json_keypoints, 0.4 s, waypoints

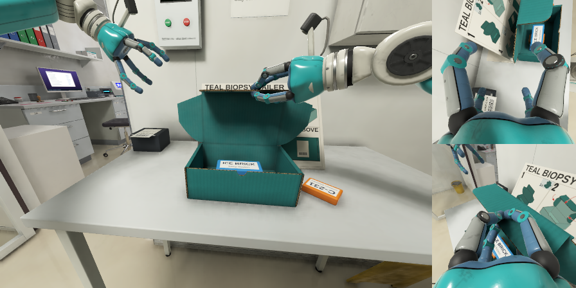R 541 -50 1045, 57 79 -21, 47 -52 -71, 2, tips 0 -7 122, 8 0 123, 0 9 122, -8 0 124. L 605 226 1088, 29 -68 -67, -72 -62 32, 111, tips 0 62 123, 62 0 124, 0 -62 123, -62 0 123. Base. Head 6 21. Camera 169 9 1050, 93 9 -35, 10 -100 0
{"right": {"points": [473.0, -145.5, 1070.2, 536.2, -44.4, 1052.9, 546.7, -56.0, 1037.2], "thumb": [0.0, -6.6, 122.5], "index": [7.5, 0.0, 122.8], "middle": [0.0, 8.9, 122.3], "ring": [-8.0, 0.0, 123.7]}, "left": {"points": [569.5, 308.1, 1168.4, 557.7, 185.7, 1108.8, 651.5, 266.5, 1067.3], "thumb": [0.0, 61.8, 123.4], "index": [61.7, 0.0, 123.6], "middle": [0.0, -62.2, 123.1], "ring": [-62.2, 0.0, 123.4]}, "base": [0.0, 0.0, 0.000], "head": [0.097, 0.358]}

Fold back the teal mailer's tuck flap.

{"right": {"points": [473.5, -145.1, 1029.1, 539.0, -44.3, 1021.8, 552.1, -55.5, 1011.7], "thumb": [0.0, 9.3, 112.2], "index": [-15.0, -1.0, 106.5], "middle": [0.0, -11.5, 108.0], "ring": [16.1, -1.0, 106.6]}, "left": {"points": [570.0, 307.9, 1168.1, 558.4, 185.6, 1108.5, 651.9, 266.3, 1067.0], "index": [61.5, 0.0, 123.4], "middle": [0.0, -61.9, 123.5], "ring": [-62.5, 0.0, 123.3]}, "base": [-0.2, 0.0, 0.000], "head": [0.107, 0.361]}
